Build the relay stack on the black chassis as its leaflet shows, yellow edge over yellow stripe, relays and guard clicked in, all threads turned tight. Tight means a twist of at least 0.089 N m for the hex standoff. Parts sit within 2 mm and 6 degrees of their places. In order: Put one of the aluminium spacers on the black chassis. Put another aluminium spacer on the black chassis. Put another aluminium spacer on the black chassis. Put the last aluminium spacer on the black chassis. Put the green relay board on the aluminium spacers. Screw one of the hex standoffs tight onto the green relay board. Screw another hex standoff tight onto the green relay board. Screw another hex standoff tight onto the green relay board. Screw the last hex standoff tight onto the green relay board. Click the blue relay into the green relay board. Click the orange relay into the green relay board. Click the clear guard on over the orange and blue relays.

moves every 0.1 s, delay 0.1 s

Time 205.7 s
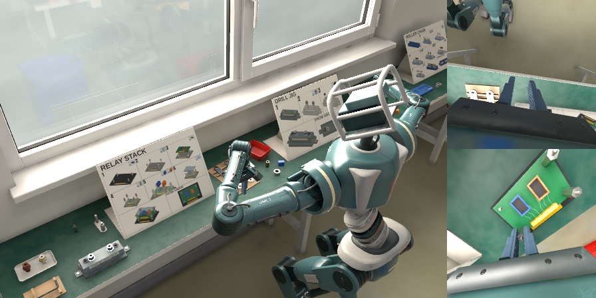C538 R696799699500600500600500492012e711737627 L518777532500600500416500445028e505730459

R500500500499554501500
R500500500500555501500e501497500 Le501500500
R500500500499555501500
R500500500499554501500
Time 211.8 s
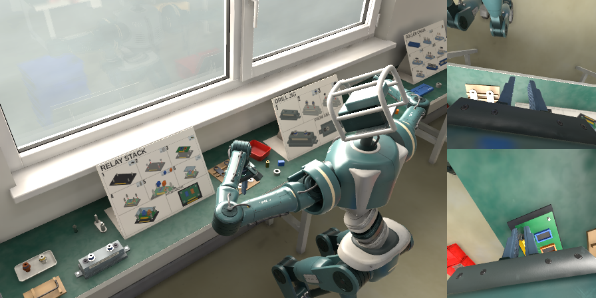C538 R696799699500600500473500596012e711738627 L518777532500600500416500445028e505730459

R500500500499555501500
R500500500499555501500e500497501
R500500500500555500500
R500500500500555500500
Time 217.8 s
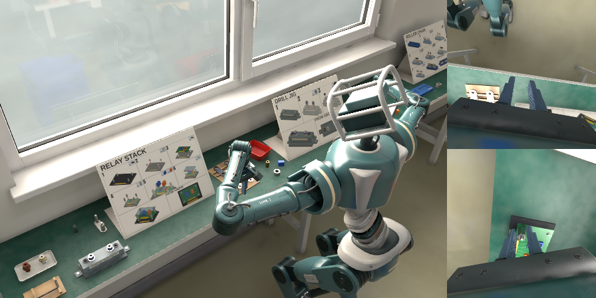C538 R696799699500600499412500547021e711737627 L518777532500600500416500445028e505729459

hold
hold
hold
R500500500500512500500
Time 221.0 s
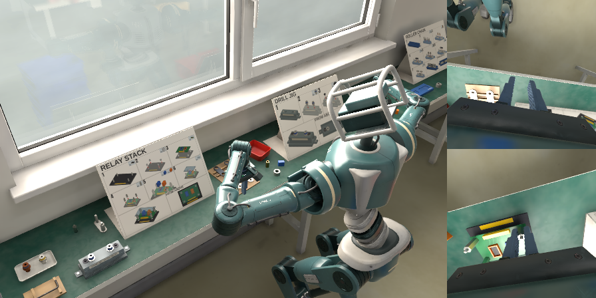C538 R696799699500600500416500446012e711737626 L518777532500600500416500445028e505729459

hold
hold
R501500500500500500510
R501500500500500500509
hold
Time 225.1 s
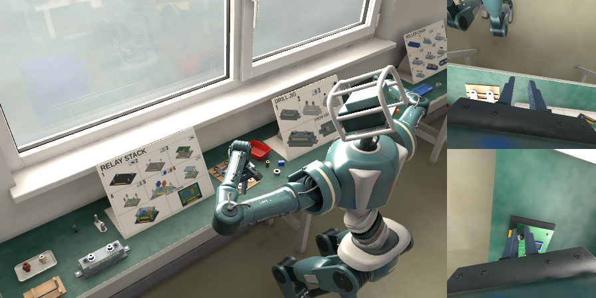C538 R696799699500600499411500546012e711737627 L518777532500600500416500445028e505729459

hold
R500500500500512500500
R500500500500534500500
R500500500500549500500
R500500500500554500500
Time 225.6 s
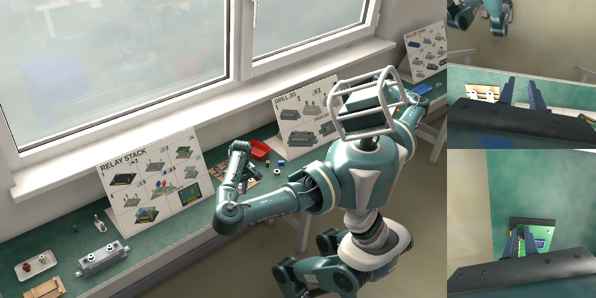C538 R696799699500600500430500572012e711737627 L518777532500600500416500445028e505729459

R500500500499555501500
R500500500499555501500
R500500500500554500500
R500500500500554500500
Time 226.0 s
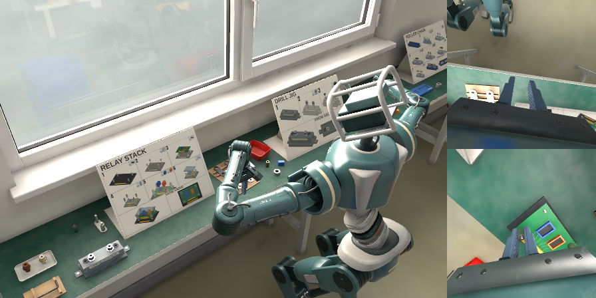C538 R696799699500600500504500600012e711737627 L518777532500600500416500445028e505729459

R500500500499555500500
R500500500499555501500
R500500500499555501500
R500500500499555500500
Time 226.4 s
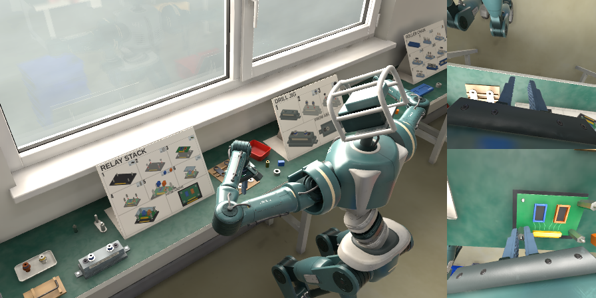C538 R696799699500600500575500567012e711738626 L518777532500600500416500445028e505729459

R500500500499554500500e500497500
R500500500499554501500
R500500500499555501500
R500500500499555501500
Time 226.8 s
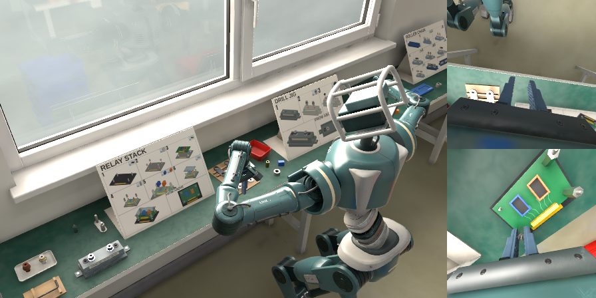C538 R696799699500600500600500493012e711737627 L518777532500600500416500445028e505729459

R500500500499554501500
R500500500499555501500
R500500500499555501500
R500500500499555501500
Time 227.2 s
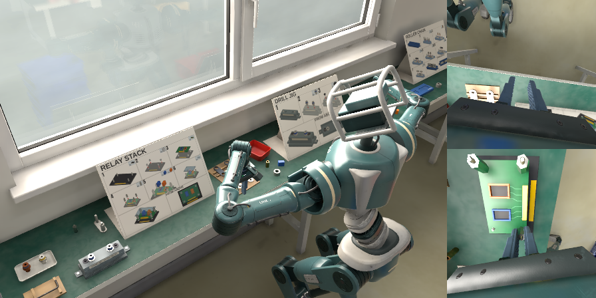C538 R696799699500600500564500423012e711737627 L518777532500600500416500445028e505729459

R500500500500555501500
R500500500500555500500
R500500500499555500500e500497500
R500500500499555501500
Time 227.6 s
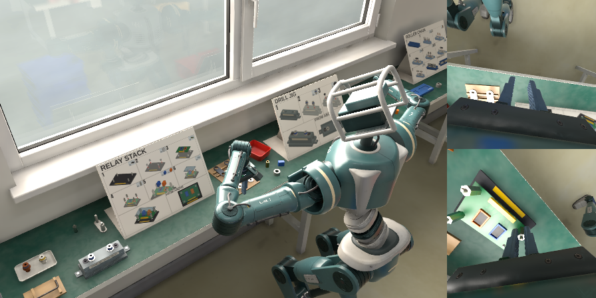C538 R696799699501600500489500401012e711737627 L518777532500600500416500445028e505729459

R500500500500544501500
R501500500500523500500
hold
hold
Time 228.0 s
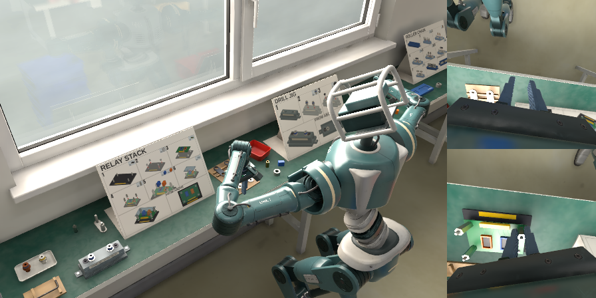C538 R696800699500600500443500418014e711737626 L518777532500600500416500445028e505729459

R500500500500500500514
hold
hold
hold
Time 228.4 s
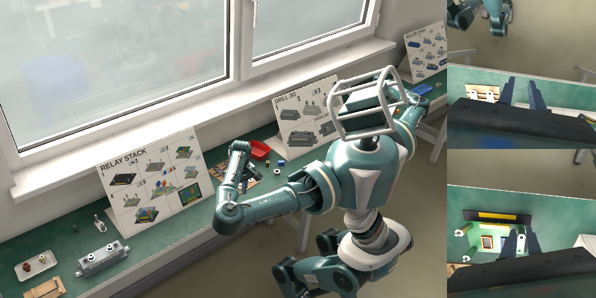C538 R696800699500600500443500418028e711737626 L518777532500600500416500445028e505729459

L499500501
R500496500 L494499503e498502502
R500491500 L488498506501500501500
R500482500 L481497510
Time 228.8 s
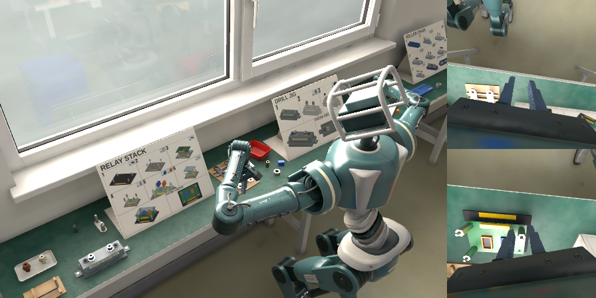C538 R696798699500600500443500418028e711737626 L516776533500600500417500445028e504730460

R499476498500497500500 L476495514502500501500
R494477491500482500500 L479496512
R488483483500465500500 L486497507501500501500
R486489478500456499500 L493498504
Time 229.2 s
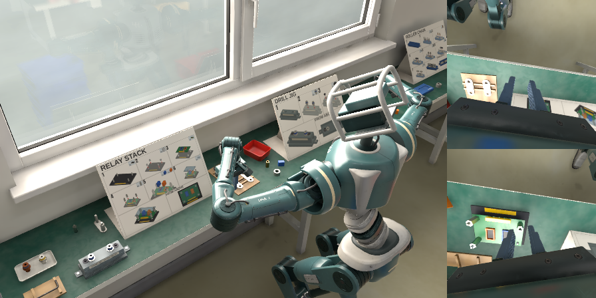C538 R694790697500600500459500409028e715735624 L507775538499600502417500445028e503728463

R485493478501454499500
R485495478500454500500
R484496478500454500500
R484497478500454500500
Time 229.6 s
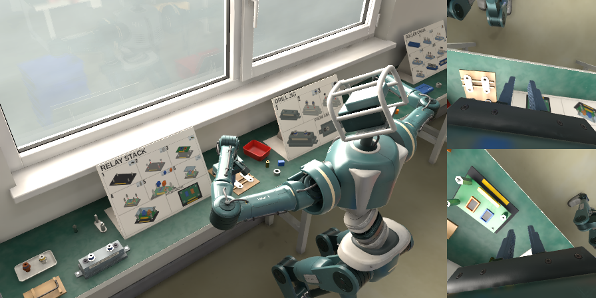C538 R688786687500600500525500403028e720735619 L506774538499600502416500445028e503728463

R485497478500454500500
R485497478500454500500
R485497478500454500500
R484497478500454500500
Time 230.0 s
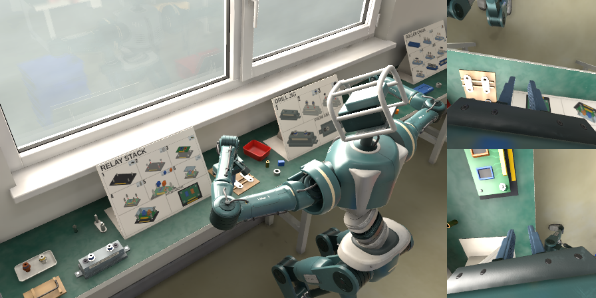C538 R681785678500600501581500441028e723735616 L506774538499600502417500445028e503728463

R485497478500454500500
R485497478500454499500
R485497478500454499500
R484497478500454500500
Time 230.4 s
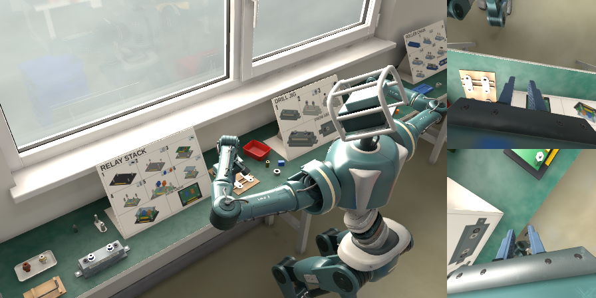C538 R675784668501600500600499505028e725734613 L506774538499600502417500445028e503728463

R484497478500454500500
R485497478500454500500
R485497478499454500500
R485496478499454500500
